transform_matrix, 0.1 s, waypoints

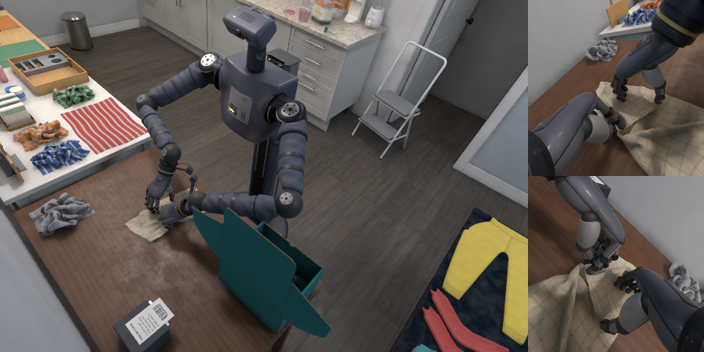R 497 -13 22, -2 7 -100, 97 25 0, 67, tips 15 5 125, 21 88 125, 4 88 125, -13 88 121, -28 90 109. L 507 68 31, -18 -22 -96, -77 64 0, 0, tips 6 -51 119, 21 -43 123, 4 -65 123, -13 -51 122, -28 -53 110. Base. Camera 868 768 1057, -55 -44 -71, -70 71 11
right matrix: -0.249 0.968 -0.021 0.497 0.966 0.250 0.071 -0.013 0.074 -0.003 -0.997 0.022; gripper: 0.067; thumb: 0.015 0.005 0.125; index: 0.021 0.088 0.125; middle: 0.004 0.088 0.125; ring: -0.013 0.088 0.121; little: -0.028 0.090 0.109
left matrix: -0.608 -0.772 -0.184 0.507 -0.740 0.635 -0.222 0.068 0.288 0.001 -0.957 0.031; gripper: 0.000; thumb: 0.006 -0.051 0.119; index: 0.021 -0.043 0.123; middle: 0.004 -0.065 0.123; ring: -0.013 -0.051 0.122; little: -0.028 -0.053 0.110
base: 0.000 0.000 0.000

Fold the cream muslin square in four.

right matrix: -0.249 0.968 -0.021 0.497 0.966 0.250 0.071 -0.012 0.074 -0.003 -0.997 0.019; gripper: 0.068; ring: -0.013 0.089 0.122; little: -0.027 0.091 0.110
left matrix: -0.606 -0.774 -0.183 0.507 -0.741 0.633 -0.223 0.068 0.289 0.000 -0.957 0.031; thumb: 0.020 -0.078 0.101; index: 0.017 -0.025 0.112; middle: 0.004 -0.058 0.121; ring: -0.012 -0.051 0.122; little: -0.028 -0.054 0.110
